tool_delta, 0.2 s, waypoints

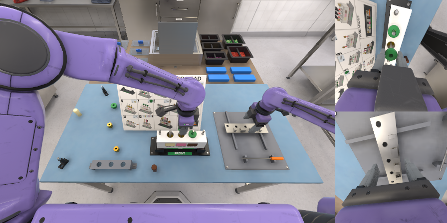R 419 627 362, 0 100 0, -1 0 -100, 72. L 61 506 276, 0 100 0, 0 0 -100, 34. Base. Head 0 55. Camera 692, 0 82 57, 100 0 0

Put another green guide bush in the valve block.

R500500500 L499500503500500500467 B500500500 E500499
